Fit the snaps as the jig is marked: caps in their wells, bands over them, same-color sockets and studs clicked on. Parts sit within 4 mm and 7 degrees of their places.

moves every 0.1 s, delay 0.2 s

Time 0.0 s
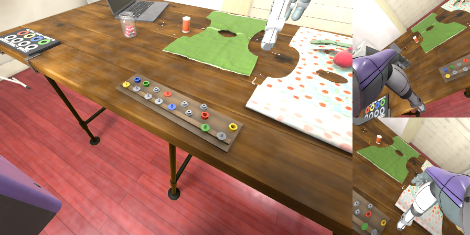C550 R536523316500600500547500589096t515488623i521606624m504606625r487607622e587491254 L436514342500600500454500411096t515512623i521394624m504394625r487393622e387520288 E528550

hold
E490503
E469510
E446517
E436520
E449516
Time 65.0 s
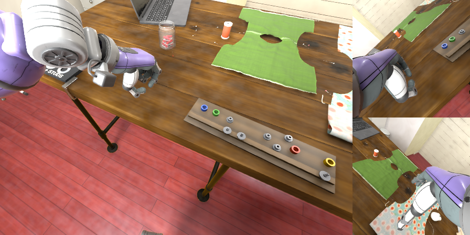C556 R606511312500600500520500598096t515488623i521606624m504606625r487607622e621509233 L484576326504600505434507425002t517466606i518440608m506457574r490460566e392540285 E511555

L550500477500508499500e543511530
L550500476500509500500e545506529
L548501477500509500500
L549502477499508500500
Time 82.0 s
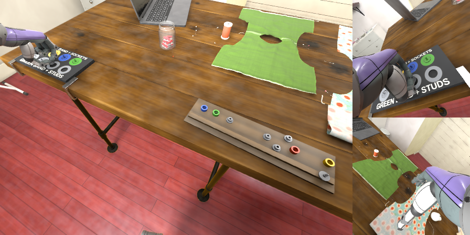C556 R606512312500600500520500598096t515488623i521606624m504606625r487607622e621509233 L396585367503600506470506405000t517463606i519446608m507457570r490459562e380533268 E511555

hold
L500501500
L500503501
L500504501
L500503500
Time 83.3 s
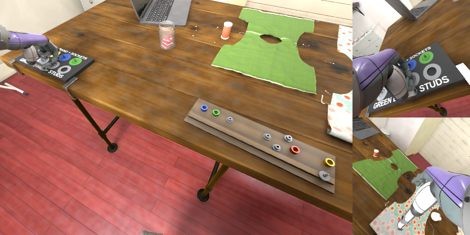C556 R606512312500600500520500598096t515488623i521606624m504606625r487607622e621509233 L396587367502600506470507405000t517465606i519444608m507457570r490459562e380534268 E511555

L500494500m500500502r500500502
L502486499m500500502
L512479494500502500500r500500501
L524477488500505500500
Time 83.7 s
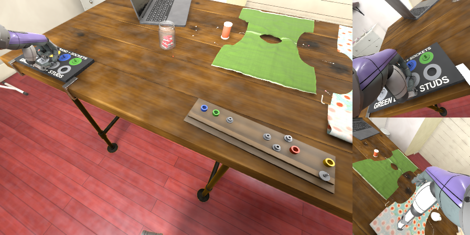C556 R606512312500600500520500598096t515488623i521606624m504606625r487607622e621509233 L396587367502600506470507405003t517466606i518440608m507457572r490460565e380533268 E511555

L535483482500506500500t500500501
L543490479500507500500
L547495477500508500500
L547499476500508500500
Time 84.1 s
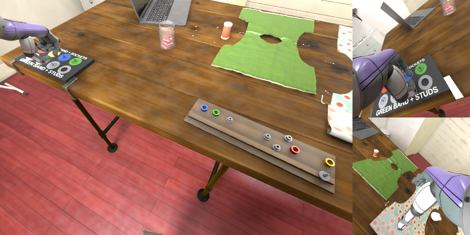C556 R606512312500600500520500598096t515488623i521606624m504606625r487607622e621509233 L405578362502600506464507407002t517466606i518440608m507457574r490460566e379530265 E511555

L548500476499508499500
L548500476499509499500
L548500476500509499500
L548500476500508500500
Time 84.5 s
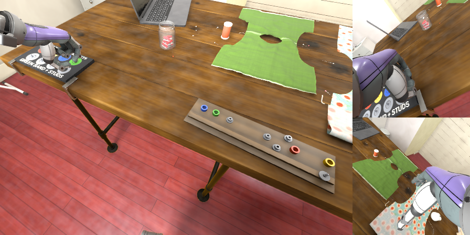C556 R606512312500600500520500598096t515488623i521606624m504606625r487607622e621509233 L426576352503600506454507412002t517466607i518440608m507457574r490460566e378529262 E511555

L548500476500508500500
L546500477500508499500
L546501477499508499500e509509518
L548500477499508500500e510508522
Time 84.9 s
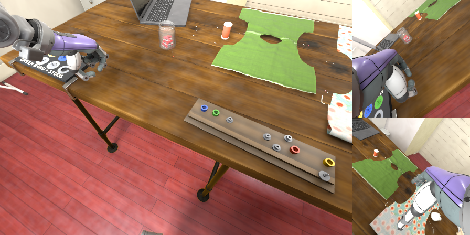C556 R606512312500600500520500598096t515488623i521606624m504606625r487607622e621509233 L447576341503600506443507418002t517466607i518440608m507457574r490460566e379531265 E511555

L548500477500508500500e514511525
L548500476500509500500
L548500476500509500500
L548500476500508500500
